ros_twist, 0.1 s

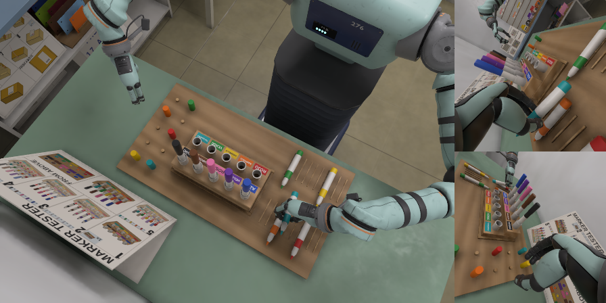R 514 -363 180, 0 0 -100, 69 72 0, 30, tips 13 18 105, 18 61 106, 4 61 105. L 565 128 75, 25 -12 -96, -10 98 -15, 14, tips 13 -26 105, 18 -53 105, 3 -53 105. Base. Camera 747 77 922, -28 -20 -94, -54 84 -2

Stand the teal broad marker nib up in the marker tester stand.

right_twist: {linear: {x: 0.000, y: 0.000, z: 0.000}, angular: {x: 0.00, y: 0.00, z: 0.00}}
right_gripper: {position: 0.030}
right_thumb: {thumb_x: 0.000, thumb_y: 0.000, thumb_z: 0.000}
right_index: {index_x: 0.000, index_y: 0.000, index_z: 0.000}
right_middle: {middle_x: 0.000, middle_y: 0.000, middle_z: 0.000}
left_twist: {linear: {x: -0.075, y: -0.140, z: 0.092}, angular: {x: 0.20, y: -0.72, z: 0.13}}
left_gripper: {position: 0.001}
left_thumb: {thumb_x: 0.000, thumb_y: 0.000, thumb_z: 0.000}
left_index: {index_x: 0.000, index_y: 0.000, index_z: 0.000}
left_middle: {middle_x: 0.000, middle_y: 0.000, middle_z: 0.000}
cmd_vel: {linear: {x: 0.000, y: 0.000}, angular: {z: 0.00}}
